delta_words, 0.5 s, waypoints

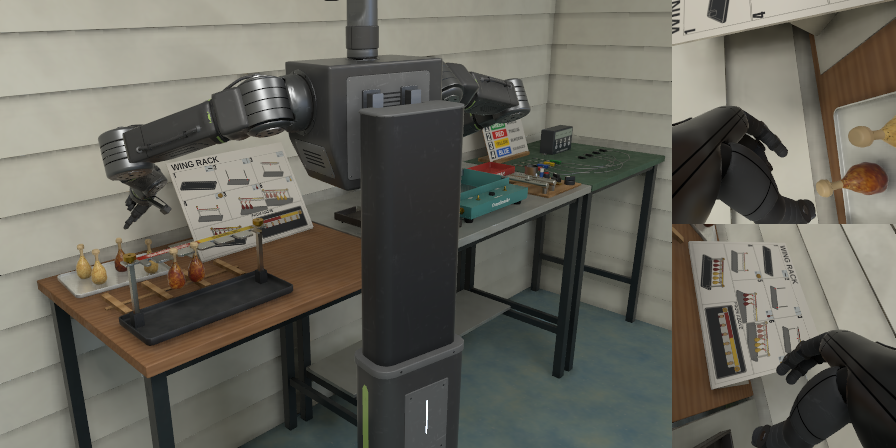R 71 474 1857, -29 82 49, -93 -37 7, 50, tips 12 8 105, 20 71 105, 5 70 105, -8 34 55, -18 33 50. L -558 528 1618, -62 78 4, -7 0 -100, 30, tips 13 -10 104, 13 -68 105, 6 -37 62, -8 -34 56, -18 -33 50. Base. Camera 1534, -1 32 95, 100 2 0

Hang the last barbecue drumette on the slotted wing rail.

R up 1 near 1 close 1t500500500i500500500m500500500r500500499l500500499 L left 13 down 19 away 2 ccw 1 tipleft 1 open 1t500501500i500500500m500500500r500500500l500500500 B500500500
